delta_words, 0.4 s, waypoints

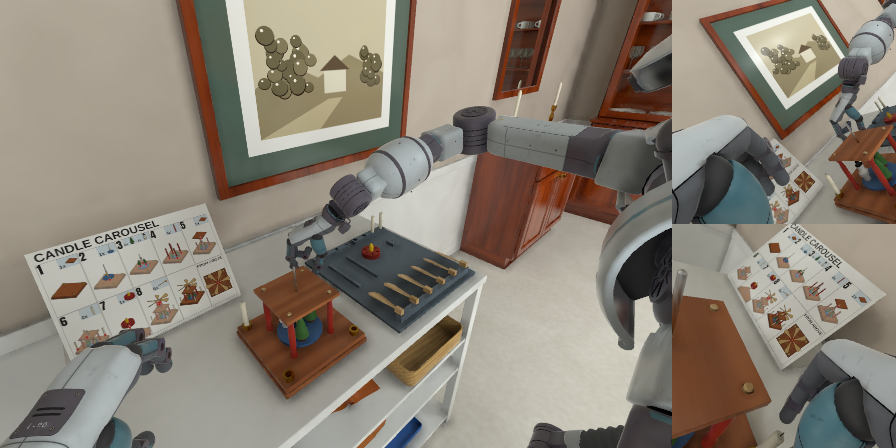R -94 538 745, -3 100 1, -99 -4 16, 16, tips 21 33 154, 23 84 155, 9 54 92. L -234 369 243, -7 86 51, 9 51 -85, 62, tips 22 -17 153, 30 -99 154, 6 -99 154. Camera 664, -1 47 88, 100 2 0

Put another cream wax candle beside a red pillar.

R right 84 up 17 away 140 tipaway 0 open 1t500500500i499499500m500500501 L right 0 open 1t500500500i500500500m500500500
